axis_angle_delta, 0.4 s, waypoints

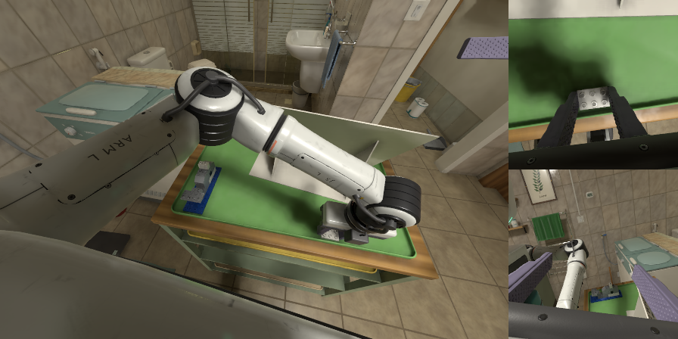R 436 -206 448, -3 100 -7, 94 1 -34, 128. L 366 -144 19, 18 1 -98, 5 -100 0, 47. Base. Head 15 50. Camera 144 20 498, 62 17 -77, 26 -97 0

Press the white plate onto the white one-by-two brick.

right rotation: 0.21 -0.49 0.85 0.1
left position: 0.6 3.4 3.3; rotation: -0.01 -0.01 -1.00 6.5; gripper: 3.7
base: 0.0 0.0 0.0
